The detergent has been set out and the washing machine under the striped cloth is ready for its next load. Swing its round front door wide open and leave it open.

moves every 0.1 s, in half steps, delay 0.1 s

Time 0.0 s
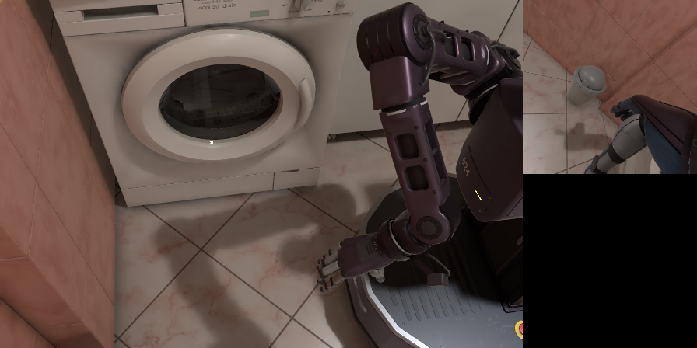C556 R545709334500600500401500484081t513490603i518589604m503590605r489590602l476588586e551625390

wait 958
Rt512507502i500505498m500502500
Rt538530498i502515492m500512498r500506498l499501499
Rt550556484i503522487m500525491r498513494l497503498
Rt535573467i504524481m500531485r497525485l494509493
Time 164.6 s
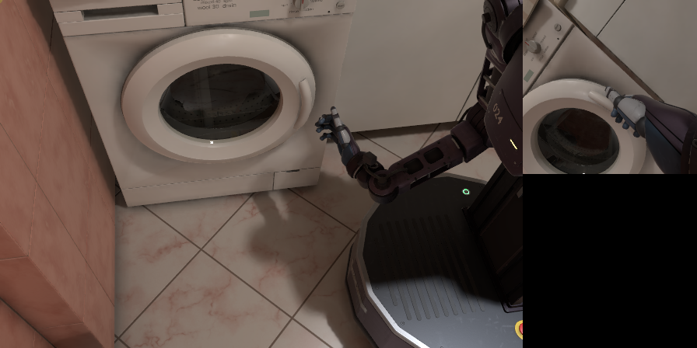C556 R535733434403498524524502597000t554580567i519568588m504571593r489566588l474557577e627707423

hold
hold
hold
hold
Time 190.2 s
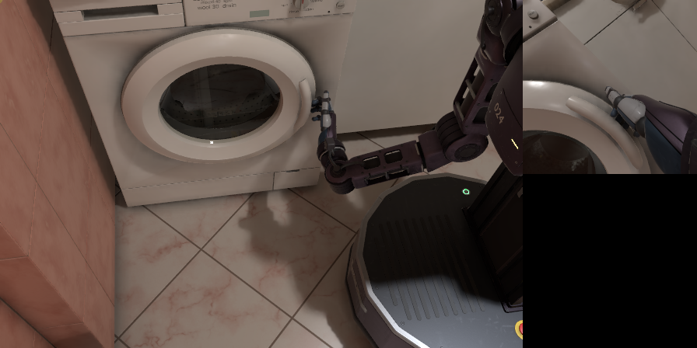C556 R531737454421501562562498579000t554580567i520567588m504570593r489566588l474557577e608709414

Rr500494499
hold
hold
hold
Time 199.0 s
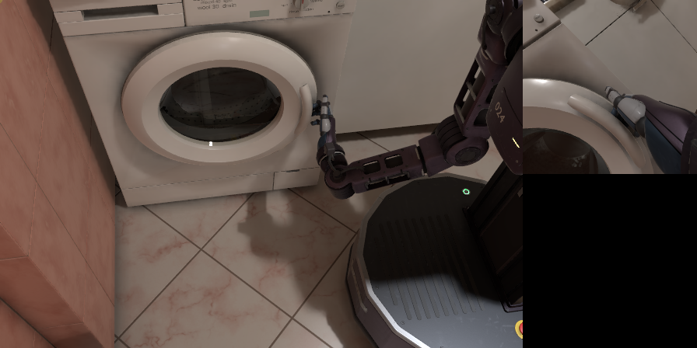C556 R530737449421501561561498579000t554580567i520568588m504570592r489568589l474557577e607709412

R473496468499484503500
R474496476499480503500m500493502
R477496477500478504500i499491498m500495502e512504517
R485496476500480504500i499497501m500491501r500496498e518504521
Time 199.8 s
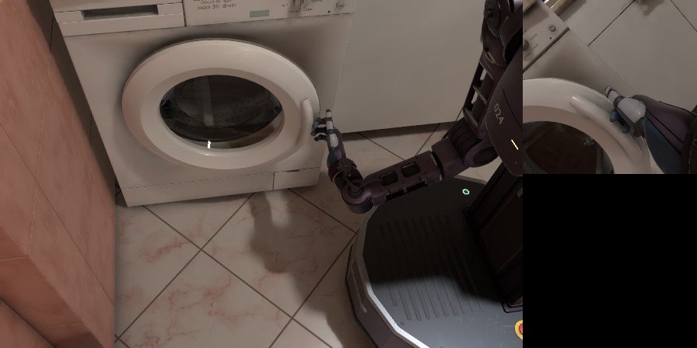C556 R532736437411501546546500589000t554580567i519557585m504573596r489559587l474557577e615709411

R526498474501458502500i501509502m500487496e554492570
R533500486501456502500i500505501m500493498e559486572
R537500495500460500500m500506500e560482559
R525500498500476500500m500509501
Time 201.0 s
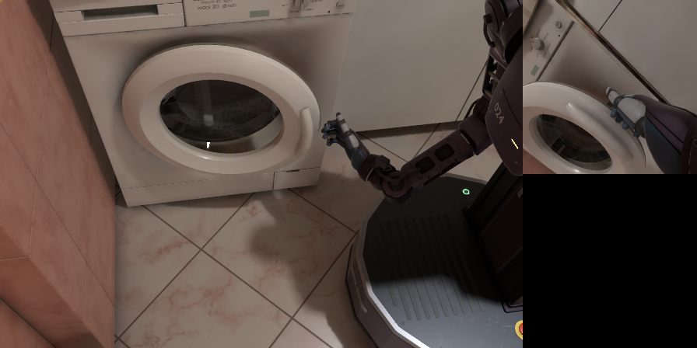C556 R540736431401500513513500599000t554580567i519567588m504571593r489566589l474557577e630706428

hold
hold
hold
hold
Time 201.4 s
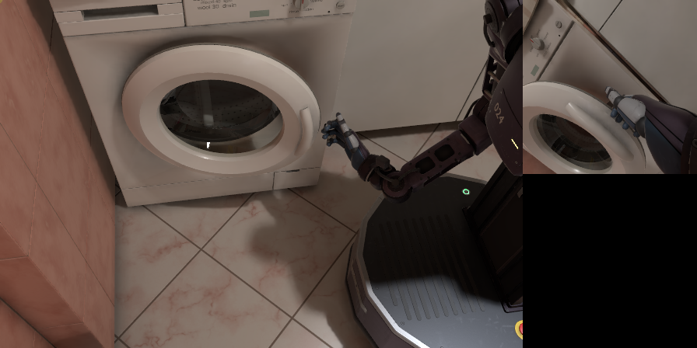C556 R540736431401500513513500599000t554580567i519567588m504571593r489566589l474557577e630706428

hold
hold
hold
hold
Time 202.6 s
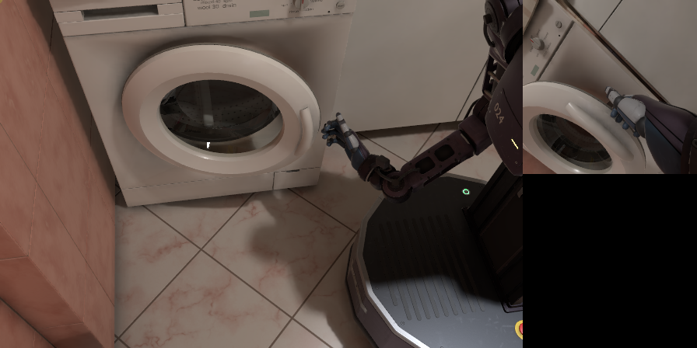C556 R540736431401500513513500599000t554580567i519567588m504571593r489566589l474557577e630706428

hold
hold
hold
hold
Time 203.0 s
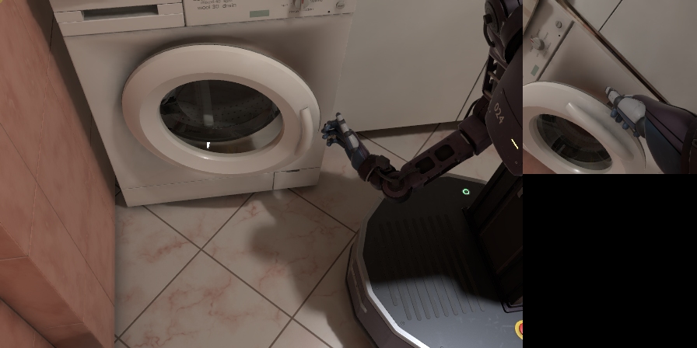C556 R540736431401500513513500599000t554580567i519567588m504571593r489566589l474557577e630706428

hold
hold
hold
hold
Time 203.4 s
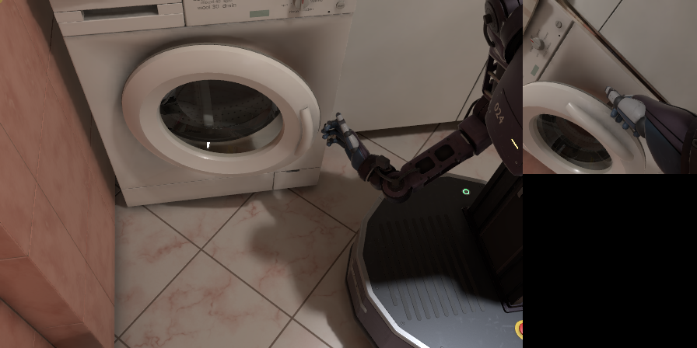C556 R540736431401500513513500599000t554580567i519567588m504571593r489566589l474557577e630706428

hold
hold
hold
hold
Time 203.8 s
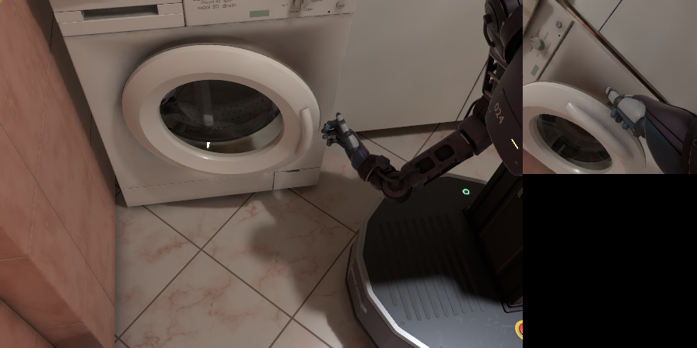C556 R540736431401500513513500599000t554580567i519567588m504571593r489566589l474557577e630706428

hold
hold
hold
hold
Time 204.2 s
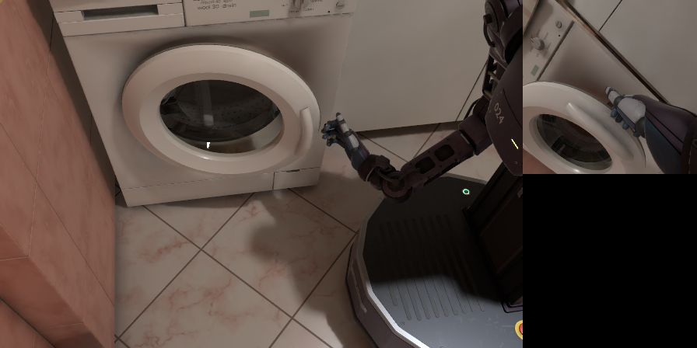C556 R540736431401500513513500599000t554580567i519567588m504571593r489566589l474557577e630706428

hold
hold
hold
hold
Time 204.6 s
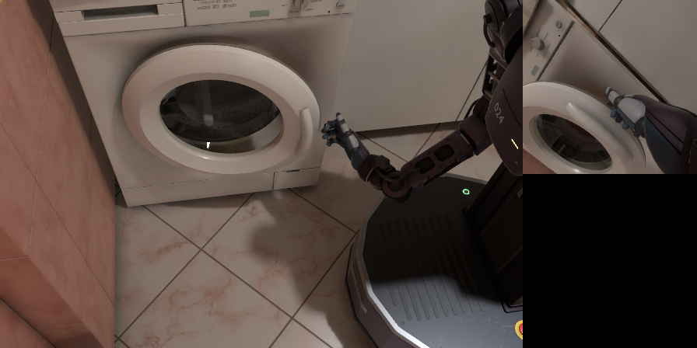C556 R540736431401500513513500599000t554580567i519567588m504571593r489566589l474557577e630706428

hold
hold
hold
hold
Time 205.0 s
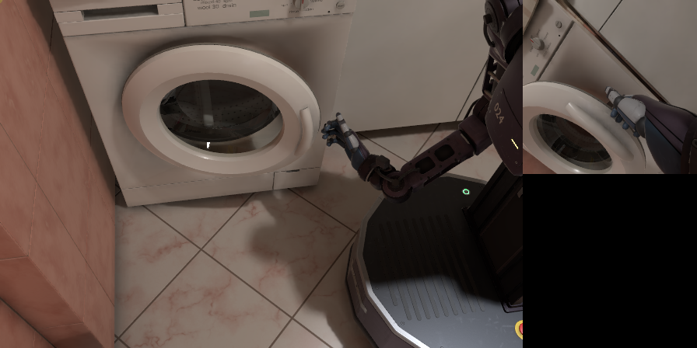C556 R540736431401500513513500599000t554580567i519567588m504571593r489566589l474557577e630706428

hold
hold
hold
hold
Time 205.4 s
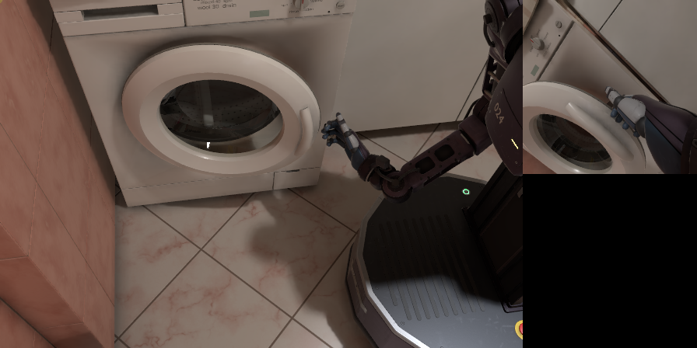C556 R540736431401500513513500599000t554580567i519567588m504571593r489566589l474557577e630706428

hold
hold
hold
hold
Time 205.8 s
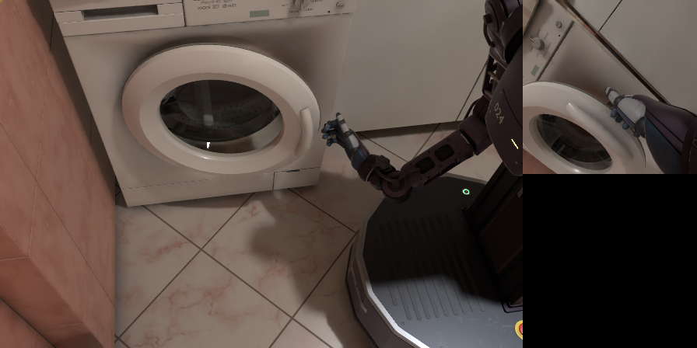C556 R540736431401500513513500599000t554580567i519567588m504571593r489566589l474557577e630706428

hold
hold
hold
hold
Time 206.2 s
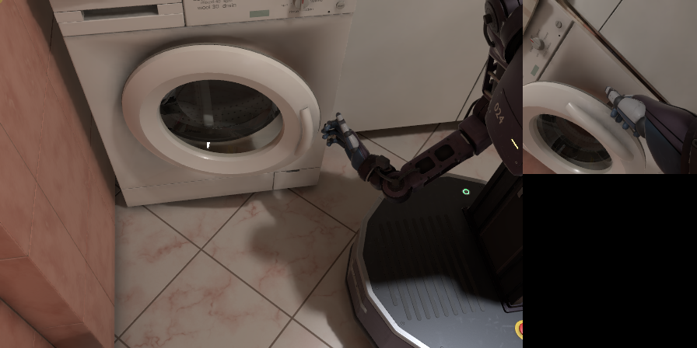C556 R540736431401500513513500599000t554580567i519567588m504571593r489566589l474557577e630706428

hold
hold
hold
hold
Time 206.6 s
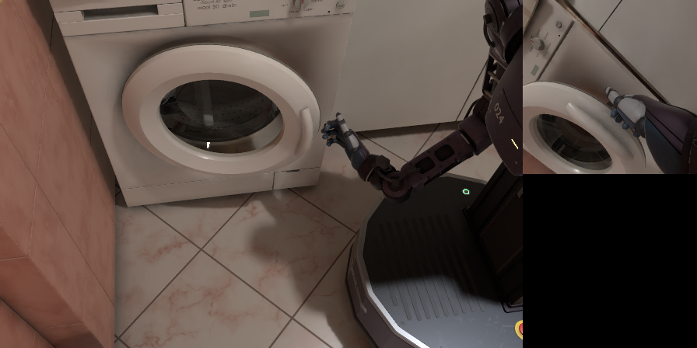C556 R540736431401500513513500599000t554580567i519567588m504571593r489566589l474557577e630706428

hold
hold
hold
hold
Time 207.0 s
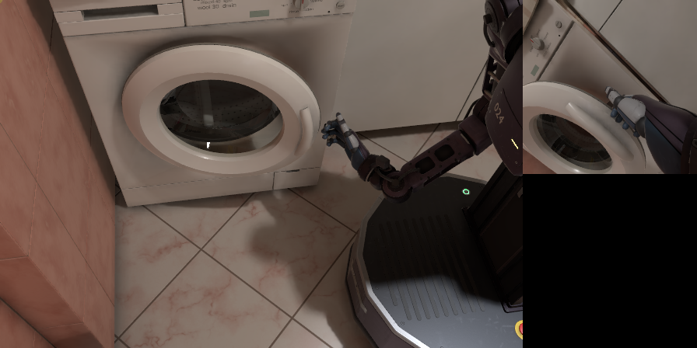C556 R540736431401500513513500599000t554580567i519567588m504571593r489566589l474557577e630706428

hold
hold
hold
hold
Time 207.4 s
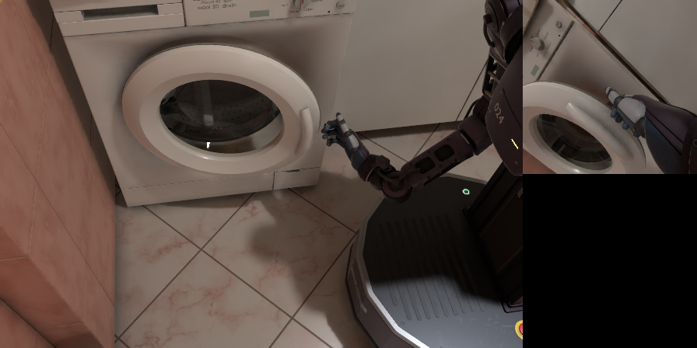C556 R540736431401500513513500599000t554580567i519567588m504571593r489566589l474557577e630706428

hold
hold
hold
R506486513
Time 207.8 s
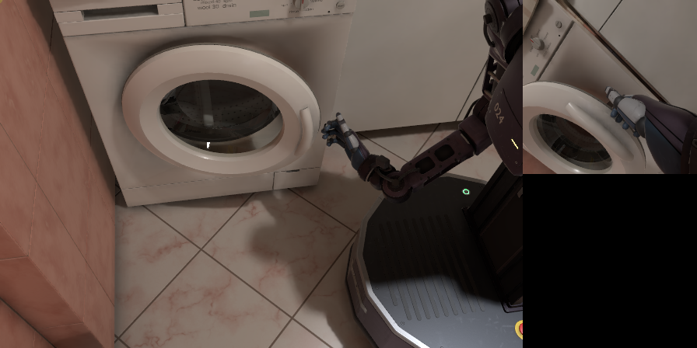C556 R540736431401500513513500599000t554580567i519567588m504571593r489566589l474557577e630706428

R512472528500498500500
R515464539
R507462541
R495464539
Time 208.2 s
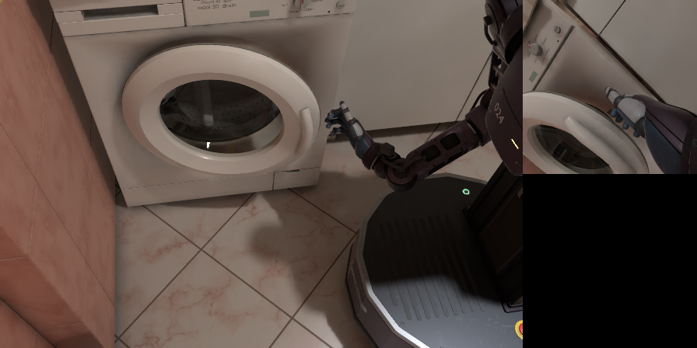C556 R542731437401500512512500599000t554580567i519567588m504571593r489566589l474557577e635704432

R483466536
R471474528
R462480518
R462486503
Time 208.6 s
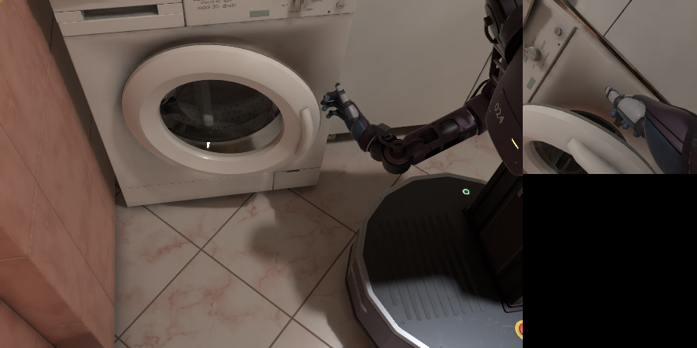C556 R538724444401500512512500599000t554580567i519567588m504571593r489566589l474557577e636702437

R466488493
R476492484
R482494479
R490498476
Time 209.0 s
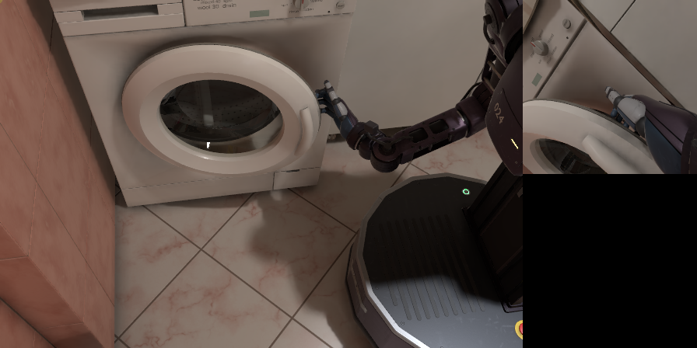C556 R532722442401500512512500599000t554580567i519567588m504571593r489566589l474557577e631704436

R493498475
R497500468
R499500461
R500500454500496500500
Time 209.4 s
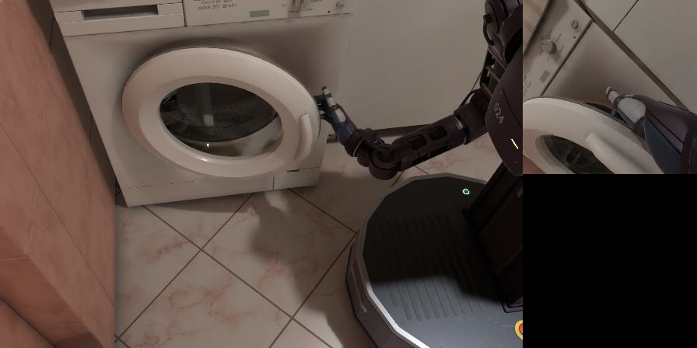C556 R531722436401500512512500599000t554580567i519567588m504571593r489566589l474557577e629706431

R501502447500492500500
R497502438500486500500
R493500429500484500500
R489498420500478500500
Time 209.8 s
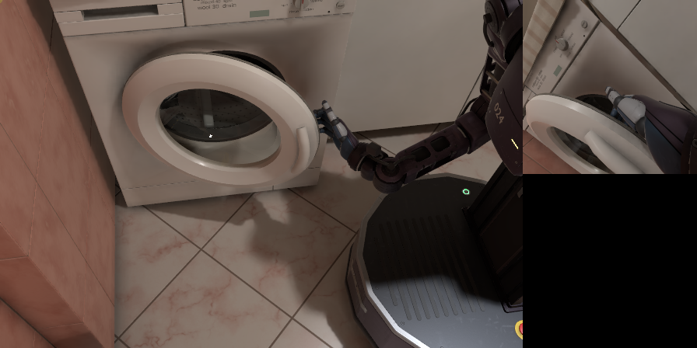C556 R530722424400500504504500600000t554580567i519567588m504571593r489566589l474558577e629706427

R489500413500472500500
R485500410500468500500
R482500412500468500500
R479500420500472500500
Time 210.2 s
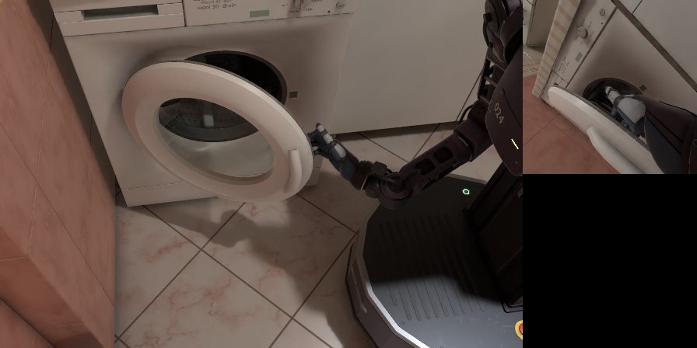C556 R528722408401500487487500599000t554580567i519567588m504571593r489566589l474558577e627707425

R478500429500476500500
R479500441500480500500
R483500455500484500500
R491500473
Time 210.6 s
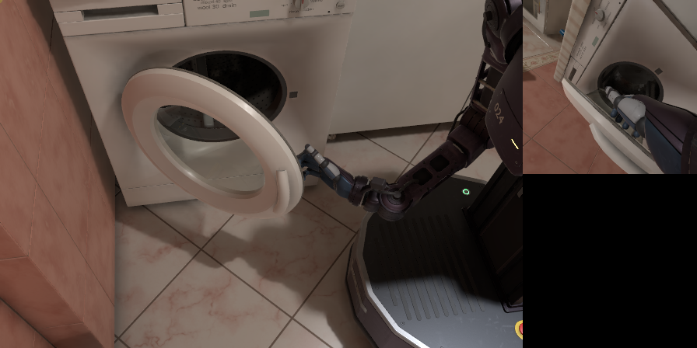C556 R524722394404500472472500596000t554580567i519567588m504571593r489566589l474557577e623708422

R497500488502496499500
hold
R500500500
hold
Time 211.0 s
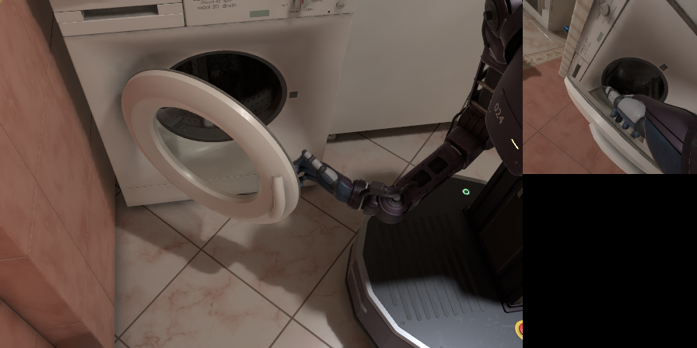C556 R523722392405500469469500595000t554580567i519567588m504571593r489566589l474557577e622708422

hold
hold
hold
hold
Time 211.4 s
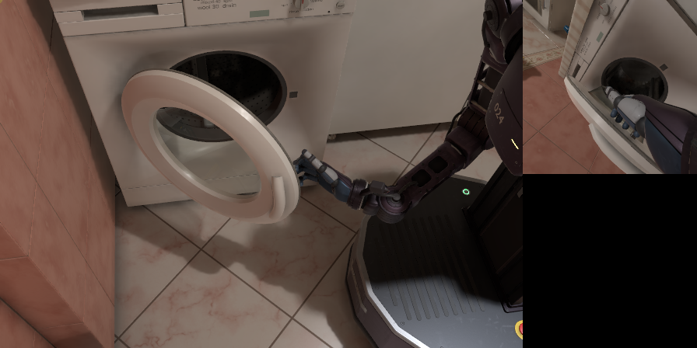C556 R523722392405500469469500595000t554580567i519567588m504571593r489566589l474557577e622708422

hold
hold
hold
hold
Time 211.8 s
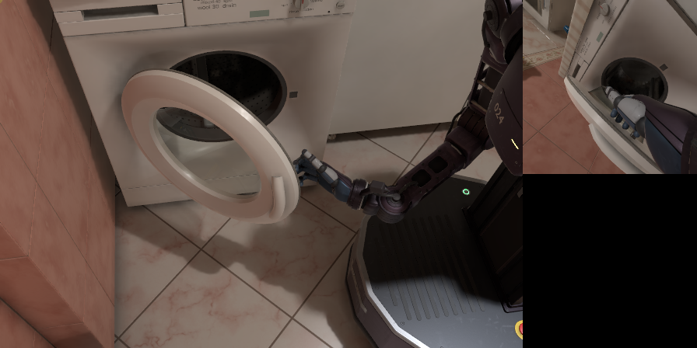C556 R523722392405500469469500595000t554580567i519567588m504571593r489566589l474557577e622708422

hold
hold
hold
hold
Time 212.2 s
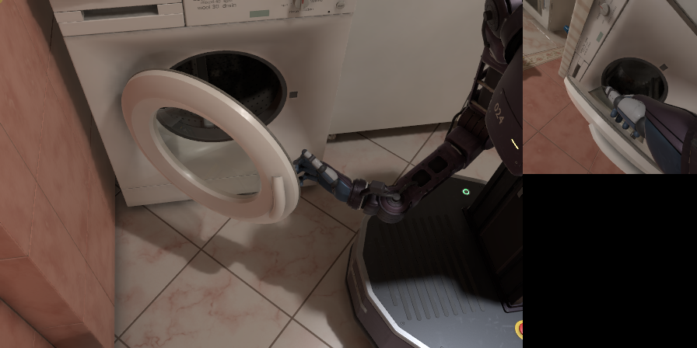C556 R523722392405500469469500595000t554580567i519567588m504571593r489566589l474557577e622708422

hold
hold
hold
hold
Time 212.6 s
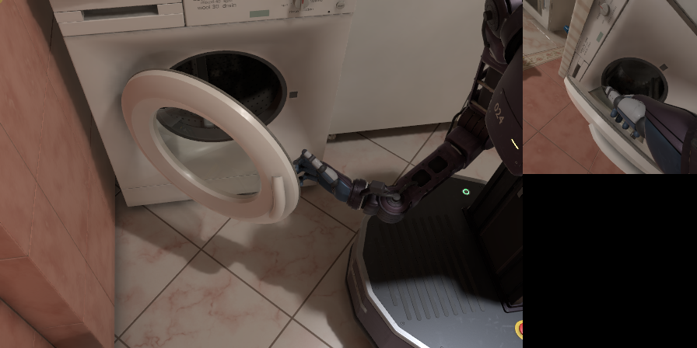C556 R523722392405500469469500595000t554580567i519567588m504571593r489566589l474557577e622708422

hold
R509504527500504500500
R517506556500510500500
R519508579500514500500
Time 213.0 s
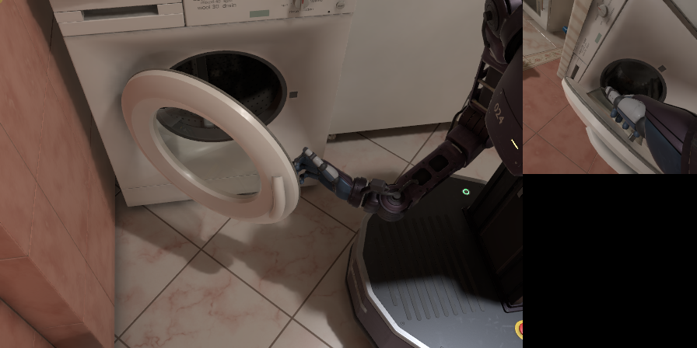C556 R524723395404500471471500596000t554580567i519567588m504571593r489566589l474557577e622708423

R511508582500516500500
R494508587500516500500e491496550
R475506589500516500500e469498555
R455506583500514500500e457502542
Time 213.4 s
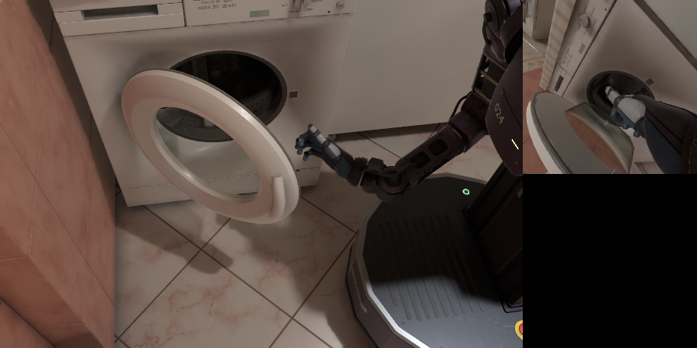C556 R525724413402500481481500598000t554580567i519567588m504571593r489566589l474557577e625707431

R441508569500514500500
R433506553500512500500
R434506535500508500500
R440504517500506500500
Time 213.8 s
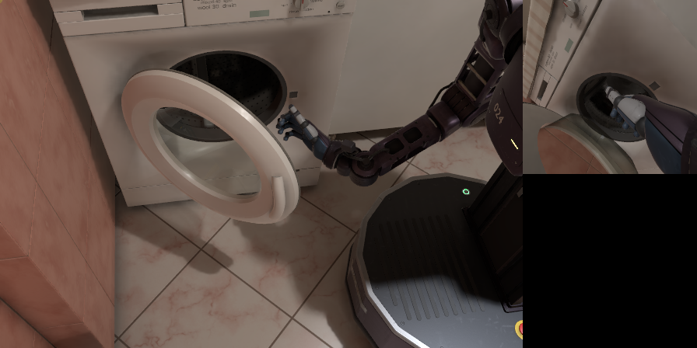C556 R512726427401500490490500599000t554580567i519567588m504571593r489566589l474557577e613708436

R446502506
R453500496
R462500492501498497500
R471500489501496497500
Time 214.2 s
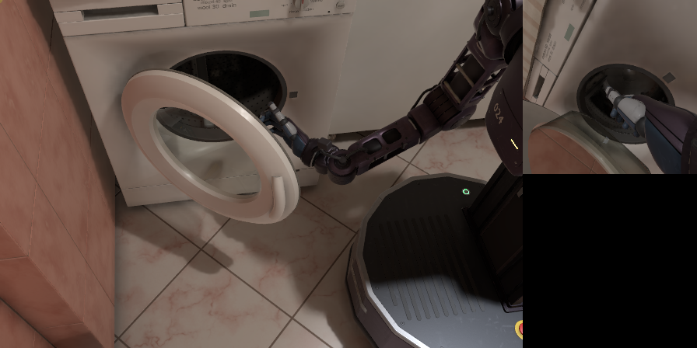C556 R502726428400499491491500600000t554580567i519567588m504571593r489566589l474557577e606708434

R478500485501494497500
R483500477499494498500
R487498471498492496500e486498502
R488498462499490494500e482496508
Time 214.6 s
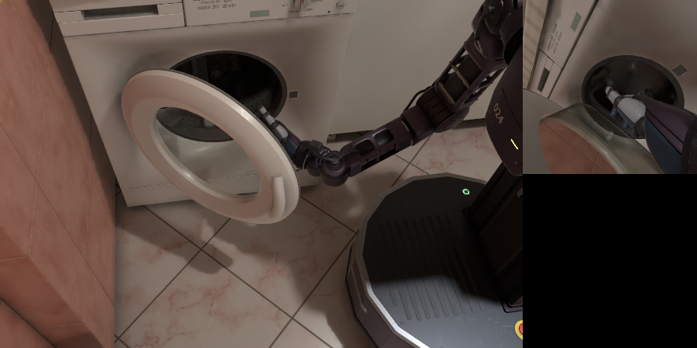C556 R498726424401501487487500599000t554580567i519567588m504571593r489566589l474557577e601708433

R488498453501486491500e482498503
R484498437501484491500e475496502
R479498426500482489500e441486525
R470498421500480489500e408472540
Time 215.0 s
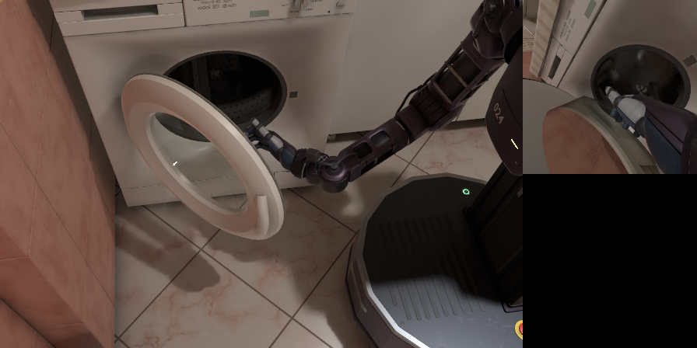C556 R495726413403506478478502598000t554580567i519567588m504572593r489566589l474557577e598708433

R462500423501480487500m500499500e398466531
R456500423503480486500e402464505
R449500422503482486500e409466485
R444498426503484488500e419466469
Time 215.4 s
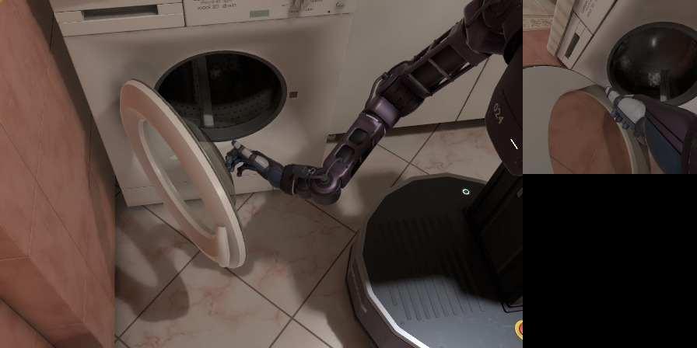C556 R488726397407515466466504594000t554580567i519567588m504571593r489566589l474557577e579702438

R441498429502486488500e428468459
R440498437502488490500e438468453
R441498445502490490500e450472450
R445498454501492493500e459476450
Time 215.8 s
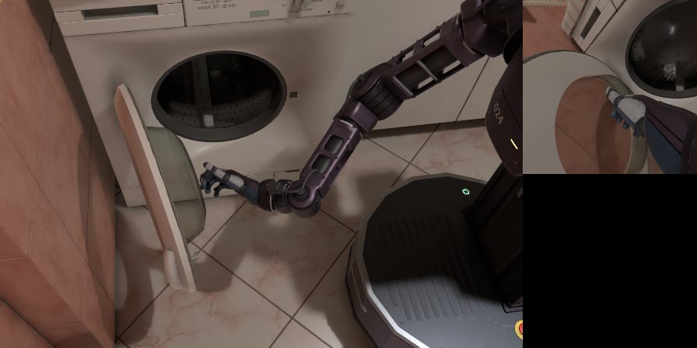C556 R476726383412521458458505591000t554580567i519567588m504571593r489566589l474557577e564695430

R451498462501494493500e462474453
R456498469501496493500e464470457
R462498473502496495500e467468460
R467500479e473470464
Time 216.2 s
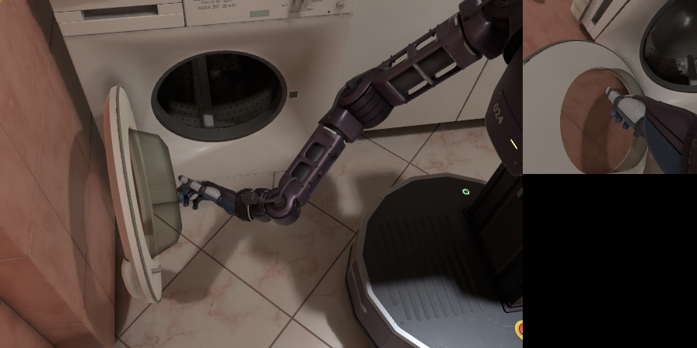C556 R466726376415525455455506589000t554580567i519567588m504571593r489566589l474557577e556690420

R473498483501498497500
R484498489
R495498493
hold
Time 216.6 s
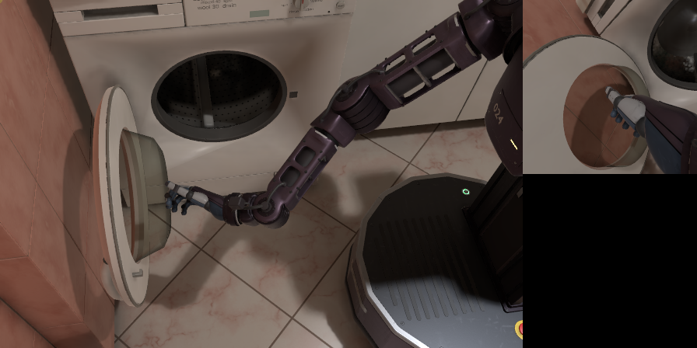C556 R461727373416527454454506588000t554580567i519567588m504570593r489566589l474557577e552685413

hold
hold
hold
hold
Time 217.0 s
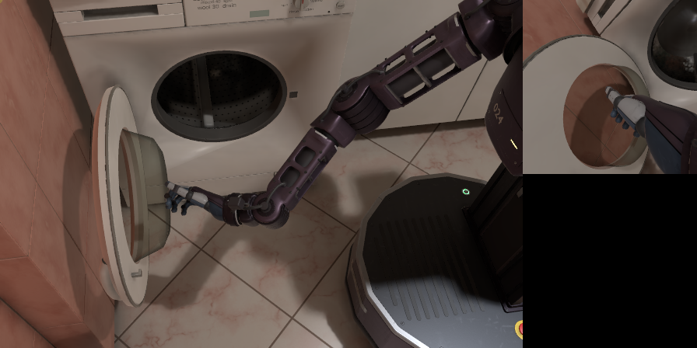C556 R461726373416527454454506588000t554580567i519567588m504570593r489566589l474557577e552685413

R503498501
hold
hold
hold
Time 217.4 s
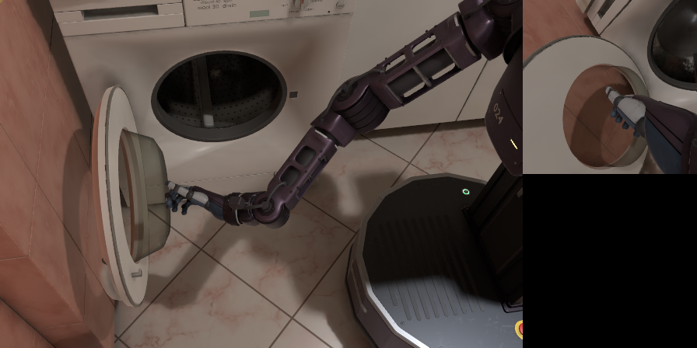C556 R461726373416527454454506588000t554580567i519567588m504570593r489566589l474557577e552685413

hold
hold
hold
R515488504e497500529
